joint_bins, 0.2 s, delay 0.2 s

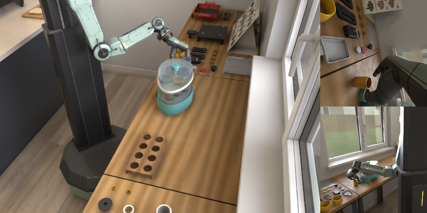R joints -84 5 101 -42 -80 8, 283 461 83, 50 -28 -82, 49 87 0, 35, tips 19 18 149, 19 92 150, 8 52 89, -14 48 80. Torso joints 727. Base. Camera 1420 -423 957, -65 42 -63, 55 83 -1

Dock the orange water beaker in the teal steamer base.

128 127 125 127 131 131 60 128 132 128 128 123 128 128 128 128 128 128 128 128 128 128 128
